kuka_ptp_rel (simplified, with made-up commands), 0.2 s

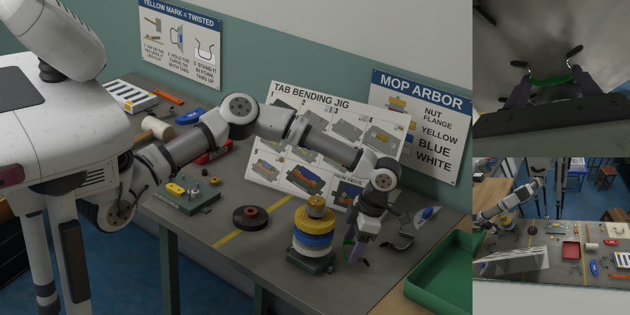R joints -10 109 117 71 58 85 -18, 779 -199 839, -20 13 -97, -55 -83 0, 74. Torso joints 568. Base. Camera -112 -1062 1816, 46 72 -52, 85 -53 2

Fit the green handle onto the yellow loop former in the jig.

PTP_REL {A1 -0.73, A2 2.02, A3 -3.58, A4 -0.98, A5 -0.39, A6 4.41, A7 0.10}
GRIP(63.6)
